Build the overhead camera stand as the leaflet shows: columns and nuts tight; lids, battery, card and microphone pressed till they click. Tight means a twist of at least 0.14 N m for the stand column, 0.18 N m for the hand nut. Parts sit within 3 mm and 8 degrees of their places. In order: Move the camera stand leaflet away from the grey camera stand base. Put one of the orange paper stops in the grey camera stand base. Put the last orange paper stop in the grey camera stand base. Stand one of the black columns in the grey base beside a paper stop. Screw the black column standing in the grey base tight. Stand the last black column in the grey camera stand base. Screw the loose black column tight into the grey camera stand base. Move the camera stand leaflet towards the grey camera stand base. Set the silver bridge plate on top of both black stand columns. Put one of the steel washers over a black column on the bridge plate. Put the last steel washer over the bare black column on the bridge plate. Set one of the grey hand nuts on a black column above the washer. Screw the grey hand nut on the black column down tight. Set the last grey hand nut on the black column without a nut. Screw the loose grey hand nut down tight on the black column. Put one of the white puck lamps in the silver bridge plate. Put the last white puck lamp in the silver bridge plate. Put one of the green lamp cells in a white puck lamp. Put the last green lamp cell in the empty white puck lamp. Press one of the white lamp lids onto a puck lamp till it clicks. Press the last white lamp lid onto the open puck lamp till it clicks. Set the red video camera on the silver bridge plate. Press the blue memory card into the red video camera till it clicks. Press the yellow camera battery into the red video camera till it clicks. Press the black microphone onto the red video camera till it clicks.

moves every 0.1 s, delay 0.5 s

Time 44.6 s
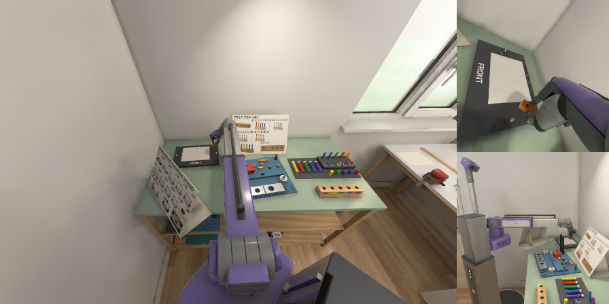C544 R478684464500600500416500555000t515539622i515565623m507532571r492528564l483531557e506632427 E451544

R444499491500485501500
R444500492500485501500
R444502492500485501500
R446506491500484500500
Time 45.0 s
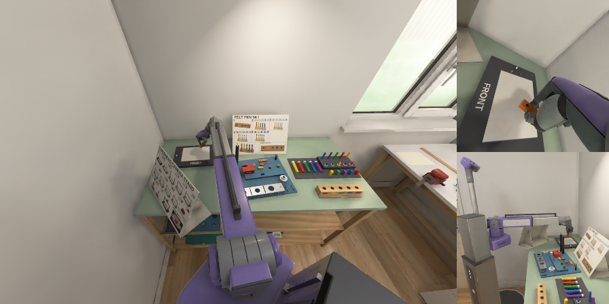C543 R450680462500600500407501536000t515539622i515565623m507532571r492528564l483531557e483628431 E451544

R457514493500485500500
R470521495500486501500
R486523498500490501500
R496519499500494501500
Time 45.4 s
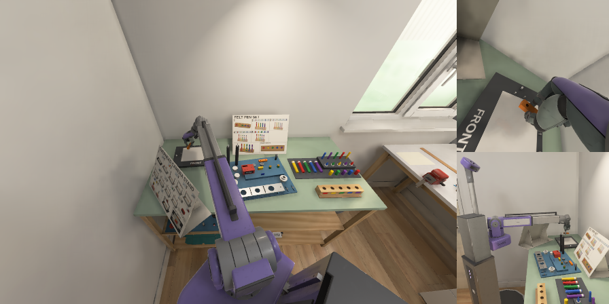C543 R426680459500600500401500516000t515539622i515565623m507532571r492528564l483531557e464628434 E451544

R500512499
R501503499500499500500
hold
R501498499
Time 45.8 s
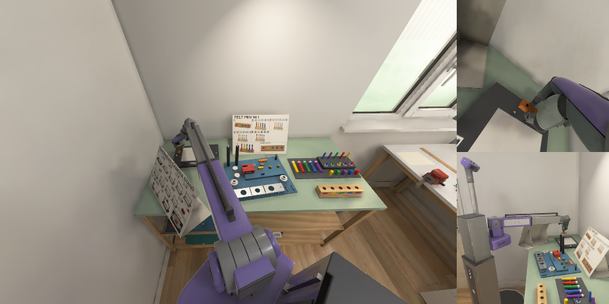C543 R410687457500600500400500495000t515539622i515565623m507532571r492528564l483531557e448633438 E451544

hold
hold
hold
R502498499
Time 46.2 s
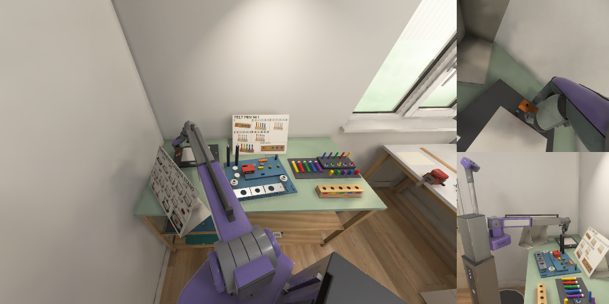C543 R410692457500600500400500491000t515539622i515565623m507532571r492528564l483531557e446639440 E451544

hold
hold
hold
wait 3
R500500499
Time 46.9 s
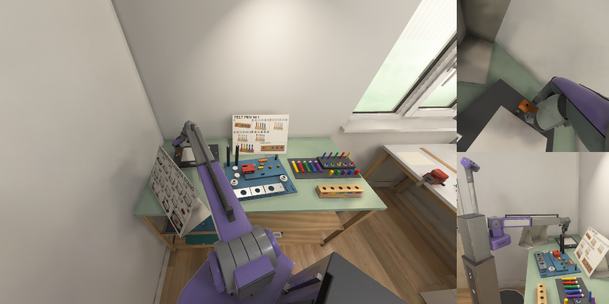C543 R410691457500600500400500491000t515539622i515565623m507532571r492528564l483531557e446638440 E451544

R501502499
R501504500500499500500
R501505500
R501505499500499500500
R501505499500499500500
R501505499500498500500
R501505500
R501505499
